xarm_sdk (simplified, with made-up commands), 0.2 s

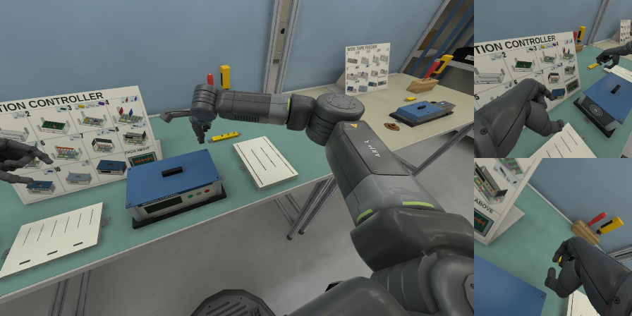R 612 -103 104, 2 -1 -100, 100 2 2, 5, tips 18 33 106, 18 62 108, 6 44 74, -10 40 66, -21 39 59. L 546 314 175, -22 -60 -77, -94 33 0, 30, tips 15 -15 124, 15 -78 126, 6 -44 74, -10 -40 66, -22 -38 59. Base. Camera 99 -31 504, 65 -29 -70, -38 -92 2
right.set_servo_cartesian([612.0, -102.7, 103.7, 178.6, 0.8, 90.9])
right.set_gripper_position(45)
right.move_thumb(18.0, 32.6, 105.9)
right.move_index(17.9, 61.5, 107.7)
right.move_middle(5.8, 43.7, 73.9)
right.move_ring(-9.6, 40.4, 65.6)
right.move_little(-21.4, 38.8, 59.3)
left.set_servo_cartesian([545.6, 314.2, 174.6, 179.8, -40.0, -109.4])
left.set_gripper_position(270)
left.move_thumb(14.7, -15.5, 124.2)
left.move_index(14.6, -78.2, 125.7)
left.move_middle(5.8, -43.6, 73.8)
left.move_ring(-9.8, -40.3, 66.0)
left.move_little(-21.5, -38.5, 59.1)
base.move(0.0, 0.0, 0.0)

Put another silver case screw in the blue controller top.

right.set_servo_cartesian([652.4, -152.6, 95.1, 177.9, 0.3, 90.5])
right.move_thumb(17.9, 32.0, 105.9)
right.move_index(17.8, 61.2, 107.6)
right.move_middle(5.7, 44.0, 74.2)
right.move_ring(-9.7, 40.4, 65.4)
right.move_little(-21.2, 38.8, 59.4)
left.set_servo_cartesian([545.6, 314.3, 174.6, 179.8, -40.0, -109.4])
left.set_gripper_position(269)
left.move_thumb(14.7, -14.9, 124.2)
left.move_index(14.5, -78.0, 125.7)
left.move_middle(5.8, -44.1, 73.2)
left.move_ring(-9.8, -40.4, 65.9)
left.move_little(-20.9, -38.8, 58.9)
